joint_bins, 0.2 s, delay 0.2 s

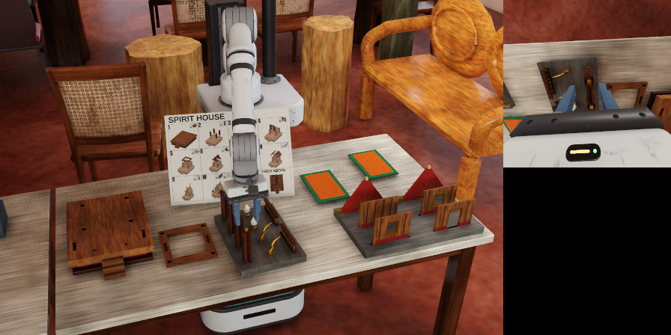R joints 14 52 80 0 48 -17, 680 -151 172, 0 0 -100, 5 -100 0, 44. Torso joints 608. Base. Camera 1901 -465 1105, -82 22 -52, 27 96 -2

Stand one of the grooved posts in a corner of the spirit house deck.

128 137 126 128 121 128 103 128 128 128 128
